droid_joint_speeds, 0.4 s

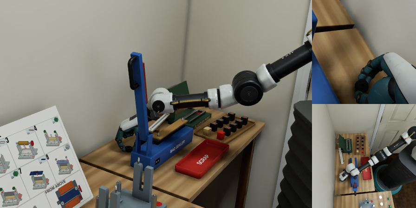R joints 42 12 36 13 -42 -6, 632 -363 17, 0 0 -100, 100 -9 0, 20, tips 15 30 124, 23 66 125, 6 65 125, -10 43 56, -22 42 50. Torso joints 452. Base. Camera 715 1134 748, -11 -93 -34, -99 9 7

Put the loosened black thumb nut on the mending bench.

[0.00, 0.00, -0.01, 0.00, 0.00, 0.00, 0.66, -0.001, -0.049, 0.008, 0.002, 0.035, 0.004, 0.000, 0.033, 0.005, 0.000, 0.000, 0.000, 0.000, 0.000, 0.000, 0.000, 0.000, 0.000, 0.000]
